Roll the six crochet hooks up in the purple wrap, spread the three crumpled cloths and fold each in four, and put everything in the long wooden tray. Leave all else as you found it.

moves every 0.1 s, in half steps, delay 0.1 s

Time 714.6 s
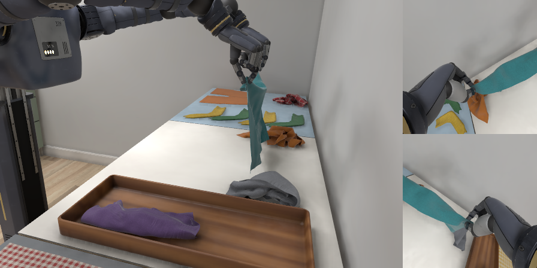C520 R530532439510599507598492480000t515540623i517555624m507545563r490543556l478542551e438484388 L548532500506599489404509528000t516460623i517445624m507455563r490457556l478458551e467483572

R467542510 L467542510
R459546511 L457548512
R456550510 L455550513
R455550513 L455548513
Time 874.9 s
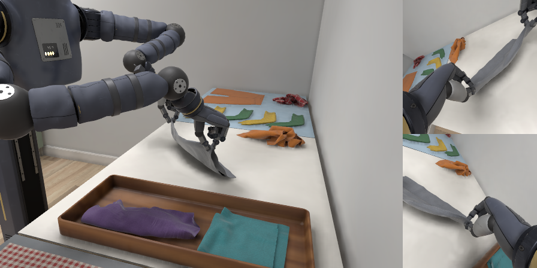C520 R511571432504599510587491548000t516541622i516556624m507545563r490543556l478542551e422535373 L480571490504599490401503487000t517459623i516445624m507455563r490457556l478458551e471507568

R522456499497500503500 L522456501499500507500e493466518
R516460497497500503500 L516462497499500507500e498470510
R511466495499500503500e511482504 L511466495500500504500e499476503
R508468492499500503500e511476500 L508470492500500504500
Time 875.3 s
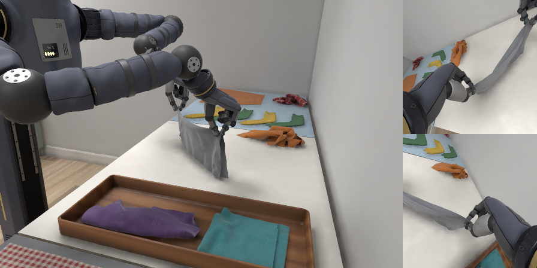C520 R515562432502600509587494548000t516540622i516556624m507545563r490543556l478542551e426529375 L483562490500599489401498487000t517459623i516445624m507455563r490457556l478458551e470500571

R505474487 L504472489500500504500
R503476486499500503500 L503476488500500504500
R499484487 L500484489
R499490494 L498492495
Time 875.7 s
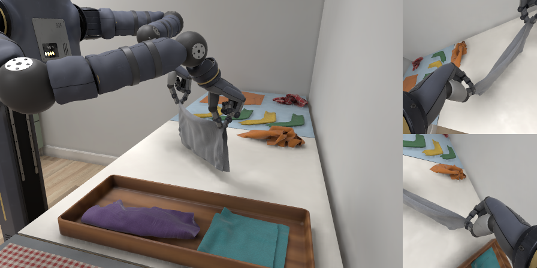C520 R516558430500600508588496548000t516540622i516556624m507545563r490543556l478542551e427526374 L484557488497599489401495487000t517459623i516445624m507455563r490457556l478458551e471498570

hold
hold
L500500500
hold
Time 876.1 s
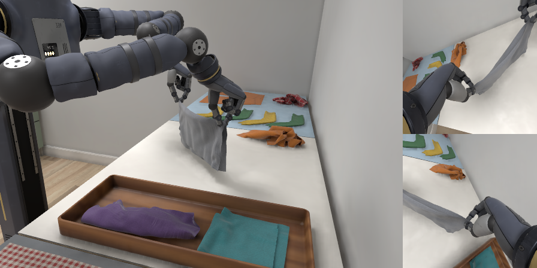C520 R516557429500600508588496548000t516540622i516556624m507545563r490543556l478542551e427526374 L484557488497599489401495487000t517459623i516445624m507455563r490457556l478458551e471497569

hold
hold
hold
hold
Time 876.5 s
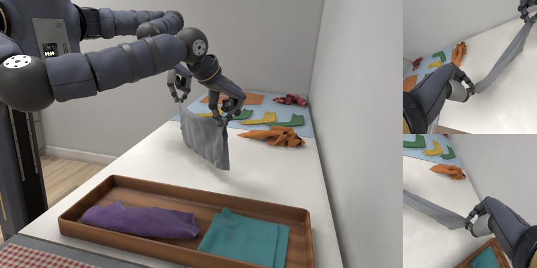C520 R516557429500600508588496548000t516540622i516556624m507545563r490543556l478542551e427526374 L484557488497599489401495487000t517459623i516445624m507455563r490457556l478458551e471497569

hold
hold
hold
hold
